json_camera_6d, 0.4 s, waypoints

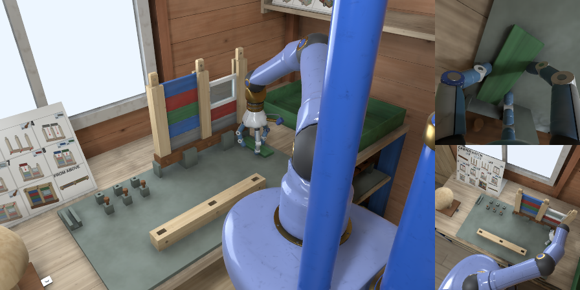R 136 0 1344, 4 85 53, -80 34 -49, 62, tips 0 -37 148, 34 21 148, -34 22 147. Base. Camera 1519, -3 -85 -53
{"arm": {"position": [0.136, 0.000, 1.344], "rotation": [0.600, 0.402, -0.692, -0.799, 0.341, -0.495], "gripper": 0.062, "thumb": [0.000, -0.037, 0.148], "index": [0.034, 0.021, 0.148], "middle": [-0.034, 0.022, 0.147]}, "base": [0.000, 0.000, 0.000]}

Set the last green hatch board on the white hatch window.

{"arm": {"position": [0.136, -0.016, 1.313], "rotation": [0.544, 0.484, -0.686, -0.839, 0.313, -0.445], "gripper": 0.047, "thumb": [0.000, -0.019, 0.143], "index": [0.029, 0.009, 0.146], "middle": [-0.028, 0.010, 0.145]}, "base": [0.000, 0.000, 0.000]}
